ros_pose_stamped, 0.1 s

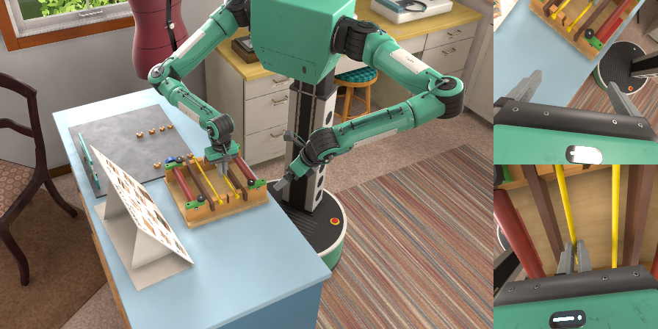R 522 -36 81, 0 0 -100, 85 -53 0, 7. L 561 246 235, -2 -52 -85, -100 3 0, 110. Base. Camera 1602 760 1267, -64 -41 -65, -54 84 0
right_pose: {position: {x: 0.5217, y: -0.0365, z: 0.0808}, orientation: {x: -0.875, y: -0.483, z: 0.000, w: 0.002}}
right_gripper: {position: 0.0066}
left_pose: {position: {x: 0.5613, y: 0.2457, z: 0.2348}, orientation: {x: 0.670, y: -0.690, z: 0.189, w: 0.195}}
left_gripper: {position: 0.1097}
base: {forward: 0.0000, left: 0.0000, turn_left: 0.000}

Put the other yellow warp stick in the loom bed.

right_pose: {position: {x: 0.5218, y: -0.0366, z: 0.0783}, orientation: {x: -0.876, y: -0.483, z: 0.000, w: 0.002}}
right_gripper: {position: 0.0000}
left_pose: {position: {x: 0.5613, y: 0.2457, z: 0.2347}, orientation: {x: 0.670, y: -0.690, z: 0.189, w: 0.195}}
